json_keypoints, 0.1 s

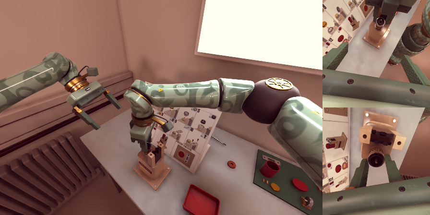R 453 67 164, 0 0 -100, -97 23 0, 34. L 505 209 261, -19 -62 -76, -96 29 0, 110. Base. Camera 172 3 543, 81 3 -59, 3 -100 0
{"right": {"points": [453.5, 67.6, 284.4, 479.6, 61.1, 164.4, 427.2, 73.5, 164.4]}, "left": {"points": [527.7, 283.8, 351.6, 442.5, 228.3, 260.6, 566.7, 190.1, 260.4]}, "base": [0.0, 0.0, 0.000]}

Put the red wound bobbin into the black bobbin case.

{"right": {"points": [453.3, 67.1, 292.6, 483.3, 59.8, 172.6, 423.2, 73.9, 172.6]}, "left": {"points": [527.7, 283.8, 351.6, 442.5, 228.3, 260.6, 566.8, 190.1, 260.4]}, "base": [0.0, 0.0, 0.001]}
